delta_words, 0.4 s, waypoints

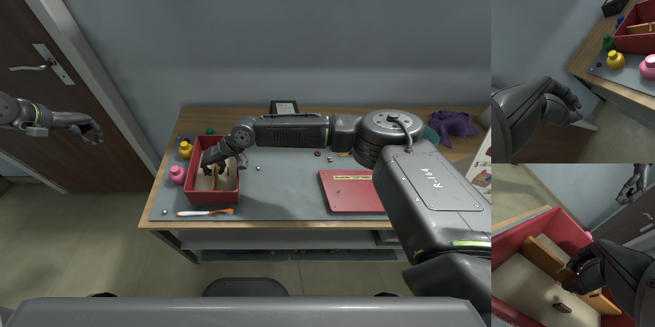R -102 485 342, -5 100 2, -100 -5 0, 20, tips 12 23 105, 20 55 106, 6 56 105, -8 34 53, -18 33 47. L -437 366 367, 0 100 0, -34 0 -94, 3, tips 12 -32 105, 20 -47 105, 6 -47 105, -8 -33 56, -18 -33 50. Base. Head 0 52. Camera 1311, 0 79 61, 100 0 0

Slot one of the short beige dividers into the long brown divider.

R up 18 open 1t500500500i500500500m500500500r500500502l500500501 L right 1 open 1t500499499i500501500m500500500r500500499l500500501 B500500500
